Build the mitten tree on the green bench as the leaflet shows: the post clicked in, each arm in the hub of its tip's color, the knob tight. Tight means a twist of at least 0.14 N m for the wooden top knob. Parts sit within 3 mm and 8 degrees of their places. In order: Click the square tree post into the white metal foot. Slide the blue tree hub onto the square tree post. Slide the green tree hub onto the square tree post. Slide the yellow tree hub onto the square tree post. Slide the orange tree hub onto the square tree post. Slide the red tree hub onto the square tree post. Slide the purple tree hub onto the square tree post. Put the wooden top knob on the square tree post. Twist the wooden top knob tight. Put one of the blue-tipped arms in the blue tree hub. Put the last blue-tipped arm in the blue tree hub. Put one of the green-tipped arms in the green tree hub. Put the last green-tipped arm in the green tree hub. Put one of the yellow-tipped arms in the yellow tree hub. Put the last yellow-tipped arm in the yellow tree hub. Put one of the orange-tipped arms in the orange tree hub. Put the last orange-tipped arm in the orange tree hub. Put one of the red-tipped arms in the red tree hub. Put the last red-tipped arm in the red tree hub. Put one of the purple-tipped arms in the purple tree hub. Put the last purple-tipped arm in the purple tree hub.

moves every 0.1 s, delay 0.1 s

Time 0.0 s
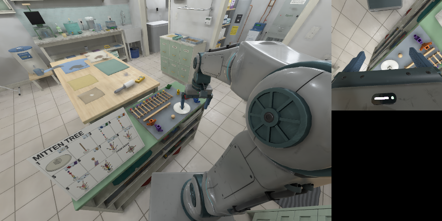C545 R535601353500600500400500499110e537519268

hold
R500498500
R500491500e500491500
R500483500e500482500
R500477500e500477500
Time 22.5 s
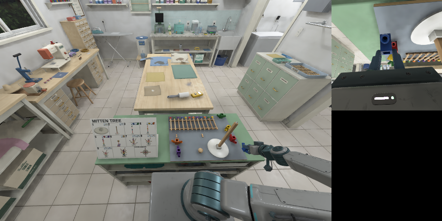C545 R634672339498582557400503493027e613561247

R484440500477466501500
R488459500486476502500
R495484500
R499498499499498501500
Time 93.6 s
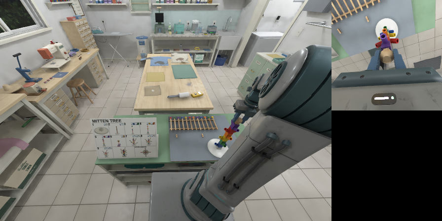C545 R596618344500600501597500476031e549521281

hold
R500500500
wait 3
R500500500500500500515
R500501500500500500511
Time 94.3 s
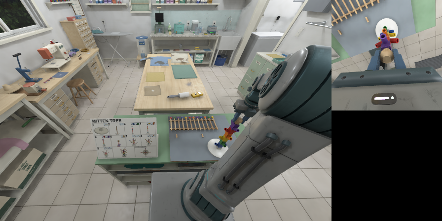C545 R596618344500600501597500475033e549521280

R500502500500498500500
R500502500500481500500
R500501500500460500500
R500500499500447500500
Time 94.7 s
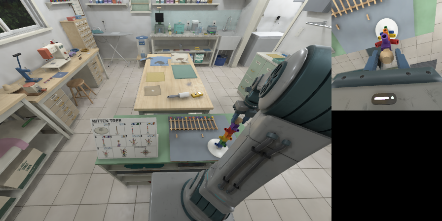C545 R596618344500600501600500494042e549521281

R500500499500444500500
R500500500500443500500
R500500500500443500500
R500500500500444500500
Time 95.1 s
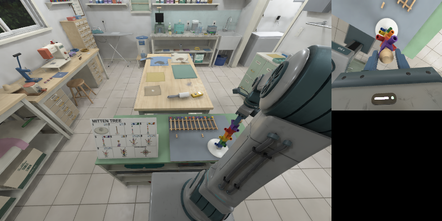C545 R596618344500600501572500569042e549521281

R500500500500444500500
R500500500500443500500
R500500500500443500500
R500500500500444500500
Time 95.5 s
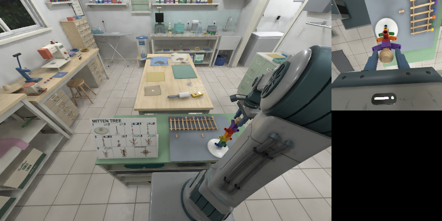C545 R596618344499600500488500599042e549521280

R500500500500444500500
R500500500500443500500
R500500500500443500500
R501500500501444500500
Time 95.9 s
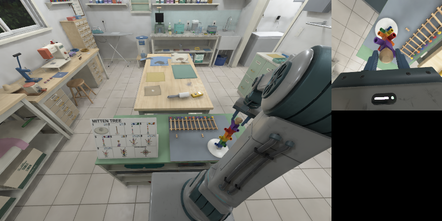C545 R596618344499600500425499566042e550521280

R500500500501444500500
R500500500500443499500
R500500500500443499500
R500500500500443500500
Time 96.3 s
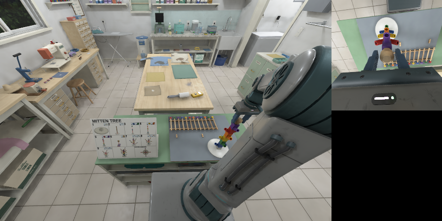C545 R596618344500600501401500489042e550521280

R500500500500444500500
R500500500500444500500e504500497
R500500500500443500500
R501500499500443500500
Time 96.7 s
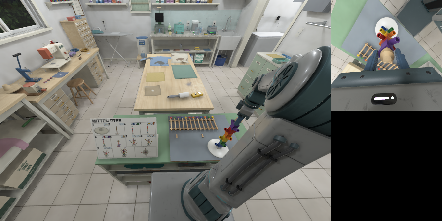C545 R596618344499600500450500414042e551521279

R500500500501444500500
R499500500501444500500
R500500500500445499481
R500500500500462499500
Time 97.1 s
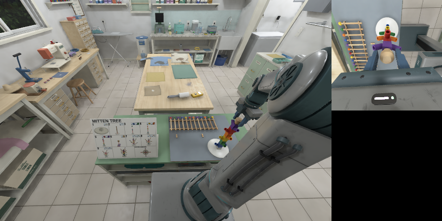C545 R596619344499600500520501402042e552521279

R500500500500484500500
hold
R500500501500501500500
R500500500500519500500
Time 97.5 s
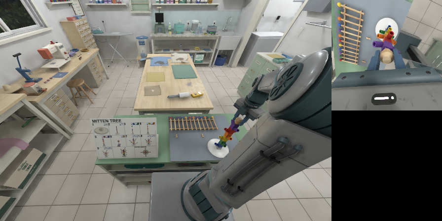C545 R596619344500600500542500409031e552521279

R500500500500541500500
R500500501500554500500
R500500501500557500500
R500500501500557500500
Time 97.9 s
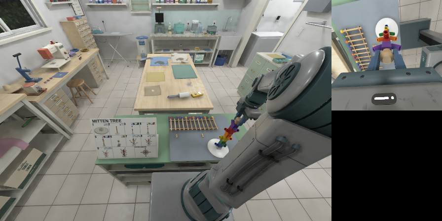C545 R596619344500600500474500404031e551521279

R500500501500557500500
R500500501500557500500
R500500501500557500500
R500500501500557501500
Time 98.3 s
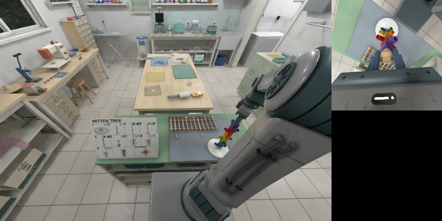C545 R596619344500600500411500455031e550521280

R500500501500557501500
R500500501500557500500
R500500501500557500500
R500500501500557500500
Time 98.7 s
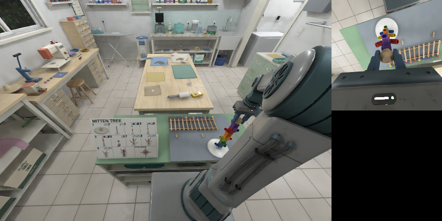C545 R596619344500600500403500526031e550521280

R501500501500557500500
R501500501500558500500
R501500501500557500500
R501499501501557500500
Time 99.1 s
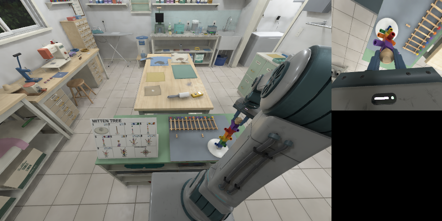C545 R596619344500600500455500589031e550521281

R501499501500557500500
R501499501500557500500
R501499501501557500500e502500498
R500499500501557500500
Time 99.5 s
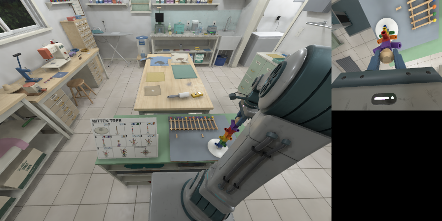C545 R596619344500600500545500589031e549521281

R501499500500558500500
R501499501500557500500
R500499500500557500500
R500499500500557500500
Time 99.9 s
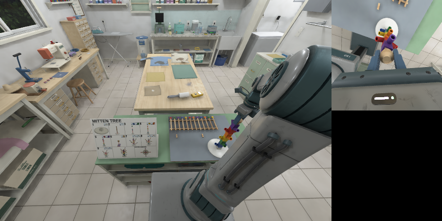C545 R596619344500600500593500536031e549521281

R500499500500556500500
R500499500500539500500
hold
R500499500500503500500
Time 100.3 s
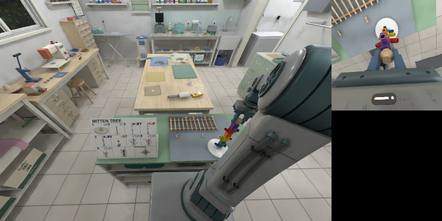C545 R596619344500600500596500471031e549521281

hold
R500499500500500500515
R500499500500500500511
R500500500
hold
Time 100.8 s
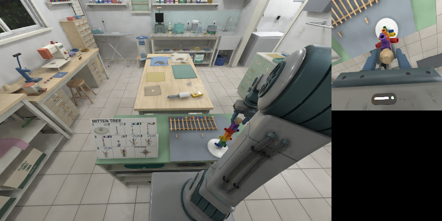C545 R596619344500600500596500471046e549521281

R500501500500498500500
R500500500500481500500
R500500500500459500500
R500500500500447500500
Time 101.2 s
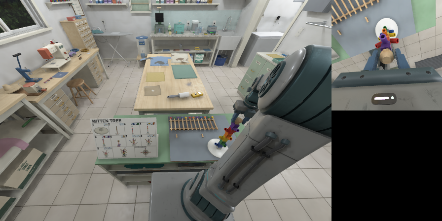C545 R596619344500600500598500481042e549521281

R500500500500444500500
R500500500500443500500
R500500500500443500500
R500500500500443500500
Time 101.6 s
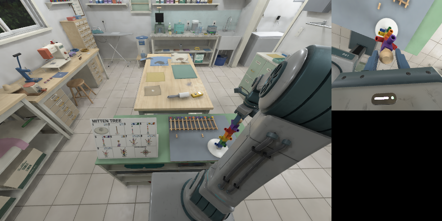C545 R596619344500600500575500566042e549521281

R500500500500443500500
R500500500500443500500
R500500500500443500500
R500500499500443500500
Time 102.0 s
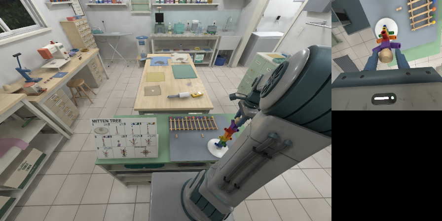C545 R596619344500600500512500599042e549521281

R500500500500443500500
R500500500500443500500
R500500500500443500500
R500500500500443500500
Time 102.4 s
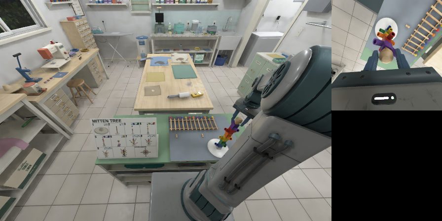C545 R596619344499600501434499575042e550521280

R500500500500443500500
R501500500500443500500e504500497
R500500500500443500500
R500500499501443500500
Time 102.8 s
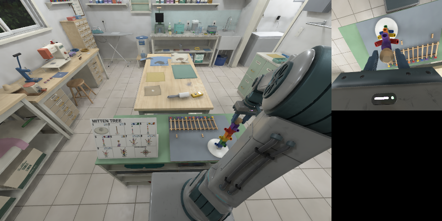C545 R596619344499600500400499491042e551521280

R499500500501443500500
R500500500500443499500
R500500500500443499500
R500500500500443500500
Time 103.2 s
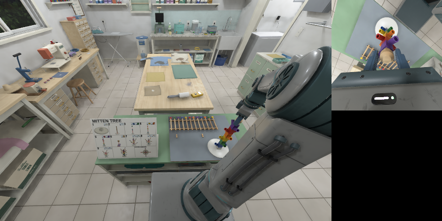C545 R596619344499600500432500427042e551521279

R500499500500443500500
R501499500500443500500
R500500500501445500481
R500500500501462500500
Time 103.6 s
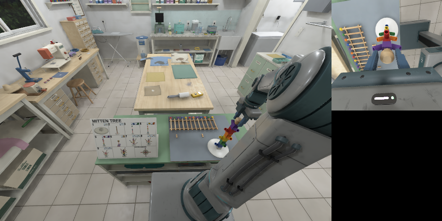C545 R596619344499600500519500402042e552521279

R500500500500484500500
hold
R500500500500501500500
R500500500500519500500
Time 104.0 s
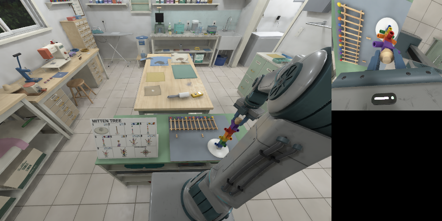C545 R596619344499600500542501409031e552521279

R500500500500541500500
R500500500500554500500
R500500500500557500500
R500500501499557500500
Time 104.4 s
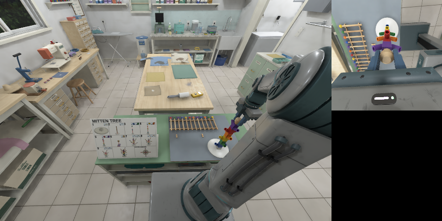C545 R596619344499600501484501401031e551521279

R500500501499557500500
R500500501500557500500
R500500501500557501500
R500500501500557501500
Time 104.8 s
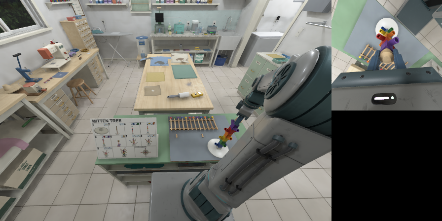C545 R596619344500600501416500446031e550521280

R500500501500557501500
R500500501500557500500
R500499501500557500500
R500499501500557501500
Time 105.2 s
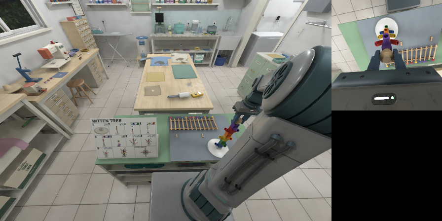C545 R596619344500600500404500526031e550521280

R500499501500557501500
R500499501500557500500e503500499
R501499501500557500500
R501499500501558500500
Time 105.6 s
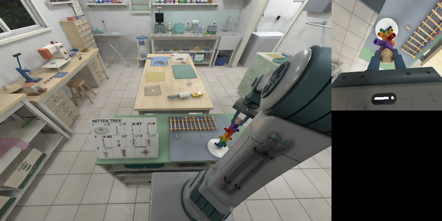C545 R596619344500600500446500584031e550521280

R500499501500557500500
R501499501500557500500
R501499501500557500500
R500499500500557500500
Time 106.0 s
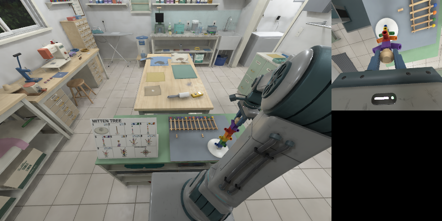C545 R596619344500600500526500596031e550521280

R500499500500557500500
R500499500500557500500
R501499500500557500500
R500499500500557500500
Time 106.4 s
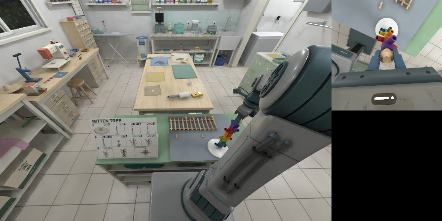C545 R596619344500600500589500545031e549521281

R500499500500556500500
R500499500500539500500
hold
R500499500501503500500
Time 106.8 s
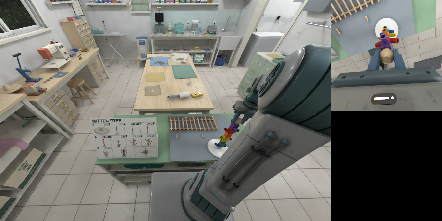C545 R596619344500600500596500473031e549521281

hold
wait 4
R500498500
hold
hold
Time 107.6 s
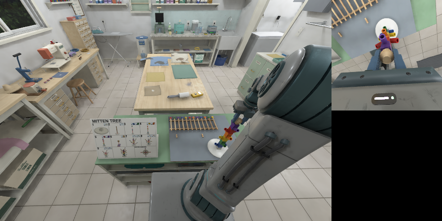C545 R596619344500600501596500471031e548521281

R500498500500500500515
R500498500500500500511
R500499500
R500501500
R500501500500492501500
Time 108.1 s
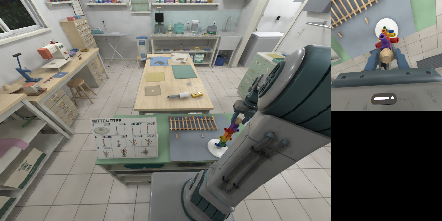C545 R596619344500600501596500471042e548521281

R500501500500470500500
R500500500500451500500
R500500500500444500500
R500500500500443500500
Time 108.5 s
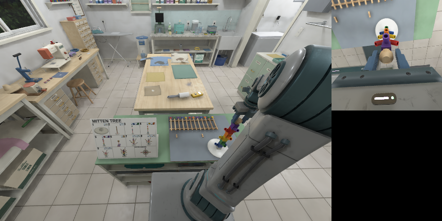C545 R596619344500600501600500509042e549521281

R500500500500443500500
R500500500500443500500
R500500500500443500500
R500500500500443500500
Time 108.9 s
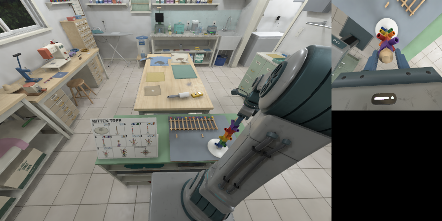C545 R596619344499600500551500586042e549521281

R500500500500443500500
R500500500501443500500
R500500500501443500500
R500500499500443500500
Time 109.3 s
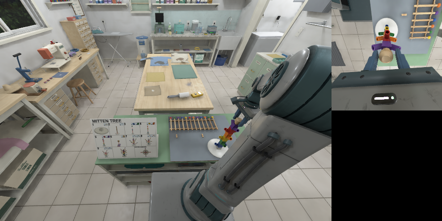C545 R596619344499600501481499598042e549521281

R500500500500443499500
R500500500500443499500
R500499500500444500500e504500497
R500500500500443500500
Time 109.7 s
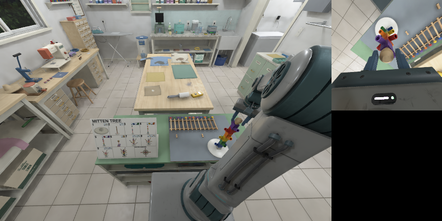C545 R596619344500600501414499551042e550521280

R501500500500443500500
R499500500500443500500
R499500500500443500500
R500500500500443500500
